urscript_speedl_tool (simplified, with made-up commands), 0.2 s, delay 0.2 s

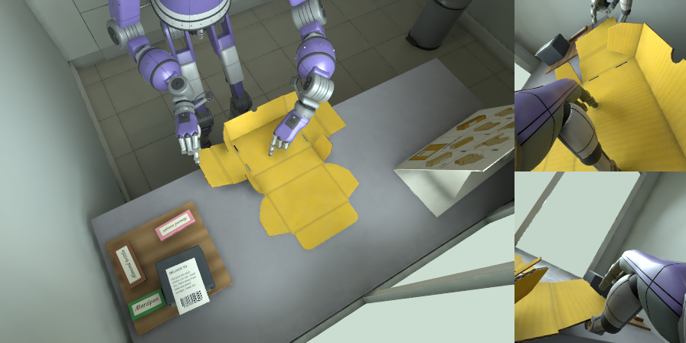R -155 871 444, 20 68 -70, 6 -72 -69, 32, tips 15 14 125, 14 78 125, 6 43 74, -10 40 66. L 107 922 529, 0 100 -1, 69 1 72, 72, tips 15 14 122, 15 -103 124, 6 -44 75, -10 -40 66. Base. Camera 935, 2 91 42, 100 -3 0

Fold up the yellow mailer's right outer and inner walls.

right: speedl(in_tool([0.119, -0.002, -0.027, 0.59, 0.37, 0.03]), a=5)
right: rq_move(181)
right: set_thumb([0.003, 0.007, 0.000])
right: set_index([0.000, 0.000, 0.000])
right: set_middle([0.000, 0.000, 0.000])
right: set_ring([0.000, 0.000, 0.000])
left: speedl(in_tool([0.000, 0.000, 0.000, 0.00, 0.00, 0.00]), a=5)
left: rq_move(102)
left: set_thumb([0.000, 0.000, 0.000])
left: set_index([0.000, 0.000, 0.000])
left: set_middle([0.000, 0.000, 0.000])
left: set_ring([0.000, 0.000, 0.000])
set_base([0.000, 0.000, 0.00])
